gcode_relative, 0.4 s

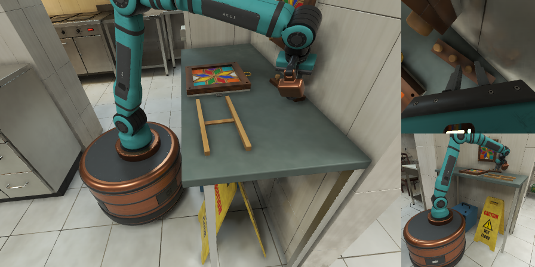R 776 -277 903, 26 37 -89, 82 -58 0, 30. Camera 396 -921 1232, 4 78 -63, 99 -10 -6

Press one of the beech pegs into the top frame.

G91 G1 X-0.9 Y-0.1 Z-0.5 A0.0 B0.1 C0.1 S0.0
